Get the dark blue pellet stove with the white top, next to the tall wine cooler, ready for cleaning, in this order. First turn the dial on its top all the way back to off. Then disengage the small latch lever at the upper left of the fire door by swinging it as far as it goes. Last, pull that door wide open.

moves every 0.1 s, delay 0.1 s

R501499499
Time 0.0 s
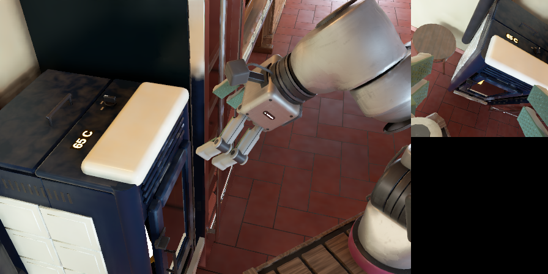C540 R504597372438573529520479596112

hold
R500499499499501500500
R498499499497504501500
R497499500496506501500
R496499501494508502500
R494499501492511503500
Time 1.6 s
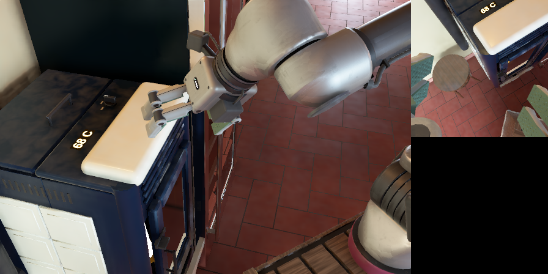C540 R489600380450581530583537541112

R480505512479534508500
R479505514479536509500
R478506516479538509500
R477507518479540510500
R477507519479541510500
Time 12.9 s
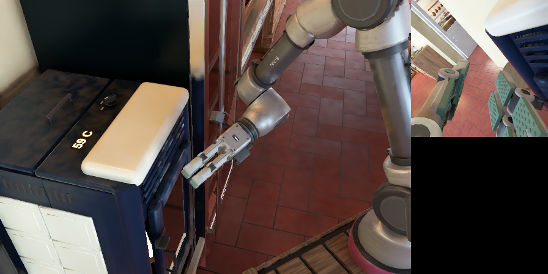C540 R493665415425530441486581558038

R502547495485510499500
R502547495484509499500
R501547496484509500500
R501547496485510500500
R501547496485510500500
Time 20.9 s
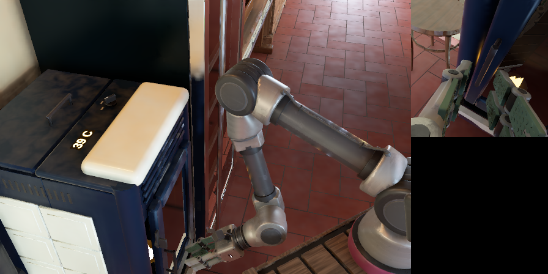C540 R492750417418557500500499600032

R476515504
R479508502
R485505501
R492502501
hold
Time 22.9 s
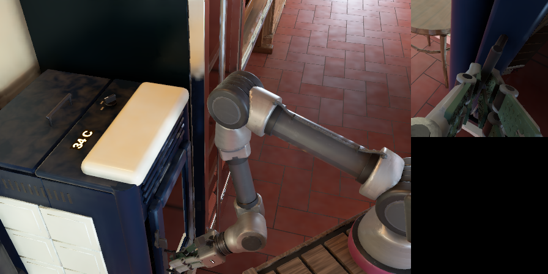C540 R480760418418557500501500600009

hold
hold
hold
hold
hold
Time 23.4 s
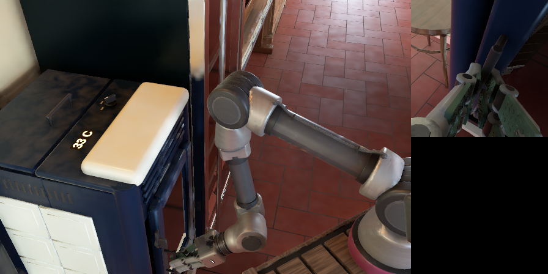C540 R480760418418557500500500600009

hold
R512499501500498500500
R525499500500496500500
R538499501500494500500
R544499503500492500500
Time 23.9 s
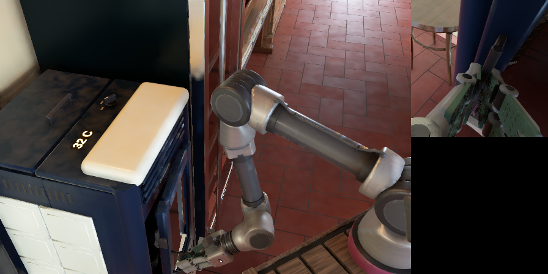C540 R487760418418557496495500600009

R549499507500491500500
R551499511500491500500
R551499515501491499500
R550498519501491499500
R548499523501491500500
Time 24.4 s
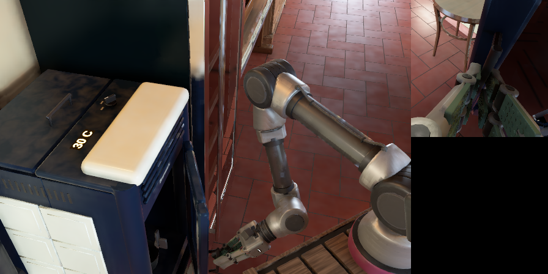C540 R514760422421557479474500597009

R546499527501491500500
R543498530501491499500
R540498533501491500500
R537499537501491500500
R535499540501491500500
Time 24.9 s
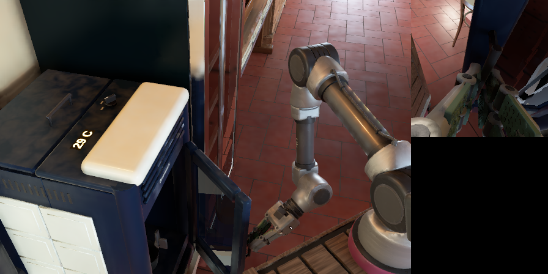C540 R538760438426557463455501589009

R531499542502491500500
R527499544502491499500
R523499546501491499500
R520499548501491500500
R515499548501491500500
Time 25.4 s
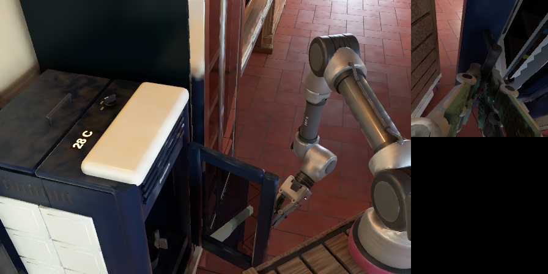C540 R554760462436557449438501579009

R511499546502491500500
R507499541502492500500
R504499536501494499500
R502499530501495499500
R500499524501496500500
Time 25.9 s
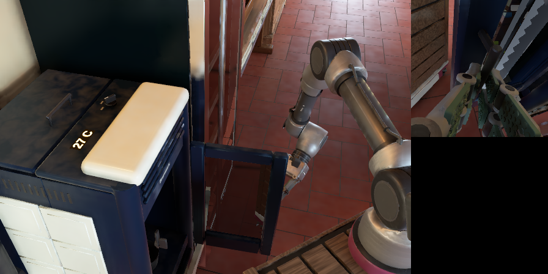C540 R559760484445557439426501568009

R500499513501498500500
R500499504
hold
hold
R500499500501500500517
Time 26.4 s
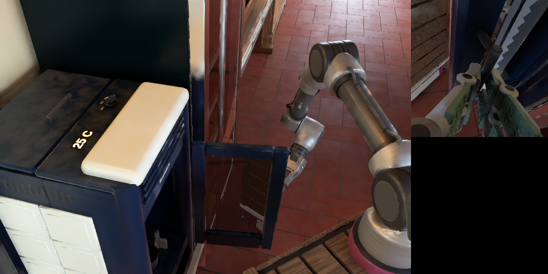C540 R559760489446557438424500565009

hold
R500499499500500499500
hold
hold
hold
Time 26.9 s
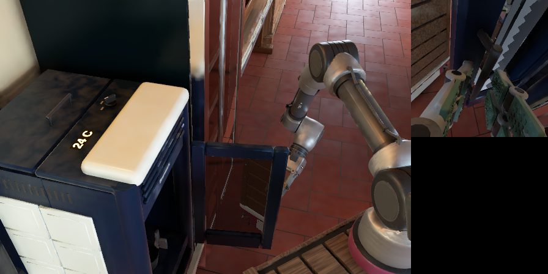C540 R559760489447557438424500565026

R503495504
R510488511
R516481518500500500540
R519477522500500500540
R520477522500500500540
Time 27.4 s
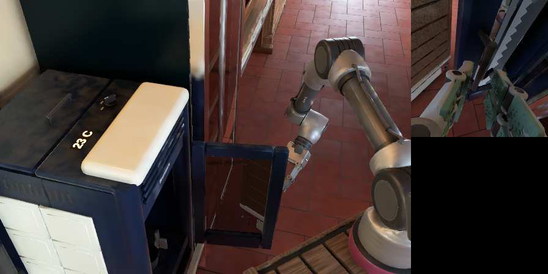C540 R564754495447557438424500565026

R519479520500499500540
R516481518500500500540
R513483515500500500540
R509488510500500500540
R504494504500500500531
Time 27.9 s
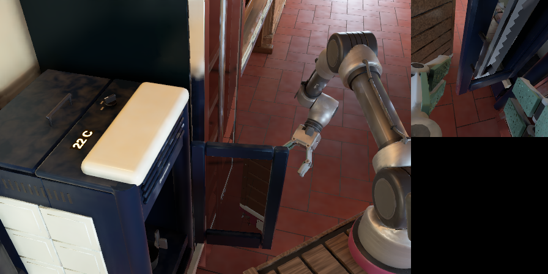C540 R573745506447557438424500565092

hold
hold
hold
hold
hold
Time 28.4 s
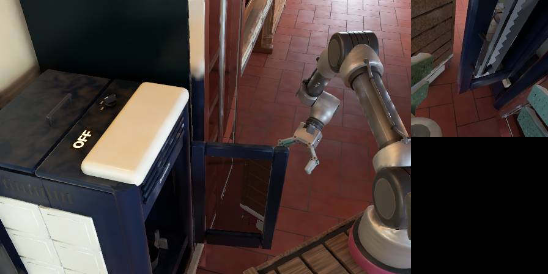C540 R574744506446557438424500565112

hold
R498499499
hold
hold
hold
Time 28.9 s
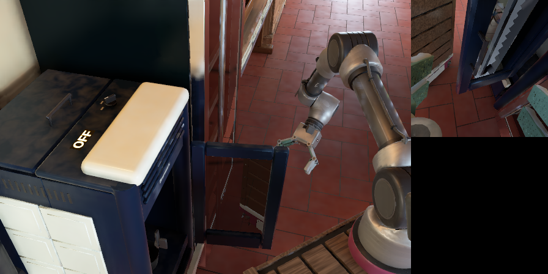C540 R573744506447557438424500565112

hold
hold
hold
hold
hold
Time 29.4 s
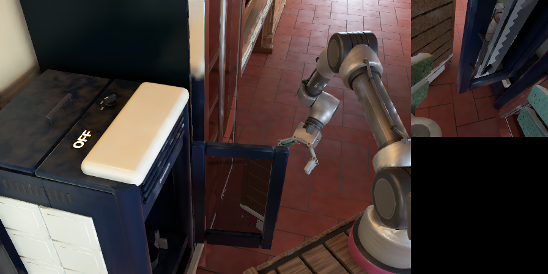C540 R573744506447557438424500565112

hold
hold
hold
hold
hold
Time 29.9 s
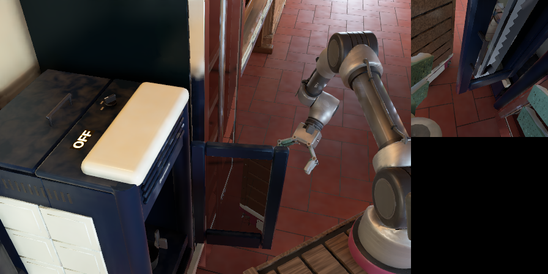C540 R573744506447557438424500565112

done
